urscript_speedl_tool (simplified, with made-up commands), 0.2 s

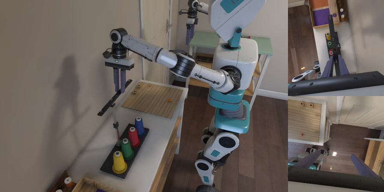R 329 599 1498, 0 100 0, 39 0 92, 128. L -137 569 813, -7 98 -16, -92 0 40, 19. Base. Camera 947, -2 60 80, 100 3 0

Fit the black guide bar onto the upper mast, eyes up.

right: speedl(in_tool([0.000, 0.000, 0.000, 0.00, 0.00, 0.00]), a=5)
right: rq_move(0)
left: speedl(in_tool([0.013, 0.006, 0.042, 0.03, -0.03, -0.10]), a=5)
left: rq_move(255)
set_base([0.000, 0.000, 0.00])
